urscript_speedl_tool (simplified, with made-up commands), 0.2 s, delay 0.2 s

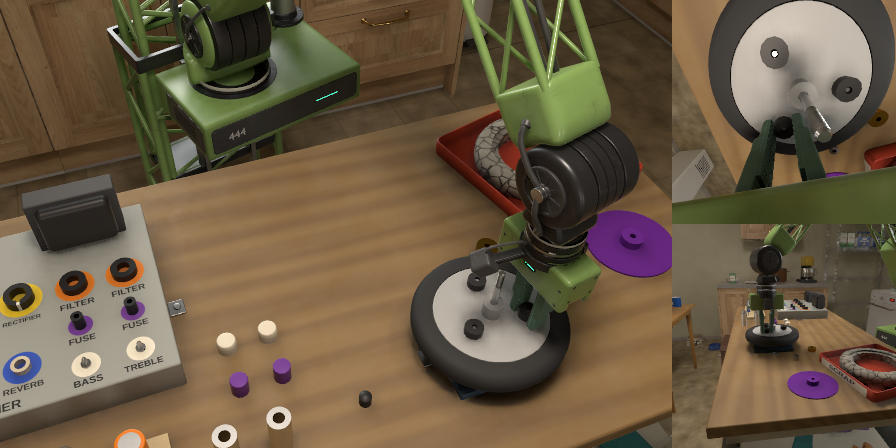R 241 706 506, 0 100 0, -47 0 88, 22. Base. Camera 769, 0 73 68, 100 0 0

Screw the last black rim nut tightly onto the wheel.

speedl(in_tool([0.000, 0.004, 0.000, 0.00, 0.00, 1.51]), a=5)
rq_move(254)
set_base([0.000, 0.000, 0.00])
